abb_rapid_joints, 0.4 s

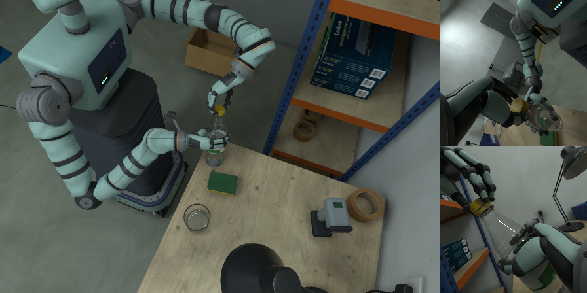R joints 27 31 -29 126 5 -53 126, 516 -65 161, 52 82 -24, 84 -46 29, 31, tips 17 14 103, 17 62 104, 1 54 107. L joints 90 28 -44 67 150 -102 -37, 495 -51 262, 7 -31 -95, 58 79 -21, 28, tips 14 -18 105, 16 -59 106, 2 -57 105. Torso joints 264. Camera 656 -521 954, -15 45 -88, 93 36 3
T_ROB_R: MoveAbsJ [26.6,31.5,-29.5,125.6,5.1,-52.6,125.6], vmax, fine, tool0;
T_ROB_R: g_MoveTo 30.7;
T_ROB_R: Set_thumb [16.6,14.4,102.9];
T_ROB_R: Set_index [17.2,61.6,103.8];
T_ROB_R: Set_middle [0.7,53.7,107.1];
T_ROB_L: MoveAbsJ [90.3,28.3,-43.5,66.8,149.8,-102.4,-37.3], vmax, fine, tool0;
T_ROB_L: g_MoveTo 27.6;
T_ROB_L: Set_thumb [13.9,-17.8,104.6];
T_ROB_L: Set_index [16.5,-59.4,105.9];
T_ROB_L: Set_middle [2.5,-56.5,105.3];
Set_torso [264.1];

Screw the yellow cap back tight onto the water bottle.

T_ROB_R: MoveAbsJ [26.8,31.9,-29.5,125.7,5.8,-52.7,125.6], vmax, fine, tool0;
T_ROB_R: g_MoveTo 15.8;
T_ROB_R: Set_thumb [18.1,52.4,90.0];
T_ROB_R: Set_index [17.1,43.9,100.2];
T_ROB_R: Set_middle [4.0,34.2,98.8];
T_ROB_L: MoveAbsJ [90.1,28.5,-43.6,67.4,149.3,-101.6,-36.7], vmax, fine, tool0;
T_ROB_L: g_MoveTo 43.0;
T_ROB_L: Set_thumb [12.7,-12.3,104.7];
T_ROB_L: Set_index [17.5,-67.7,104.9];
T_ROB_L: Set_middle [3.5,-66.6,105.3];
